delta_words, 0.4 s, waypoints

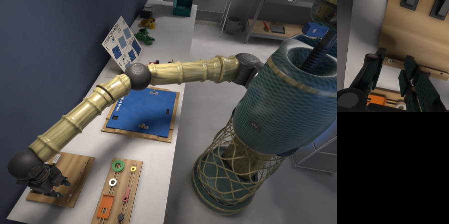R -392 771 227, 2 100 0, 15 0 99, 36. Base. Camera 873, 4 77 64, 100 -5 0

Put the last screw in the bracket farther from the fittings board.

R left 5 down 17 near 1 tipnear 1 tipleft 1 B500500500
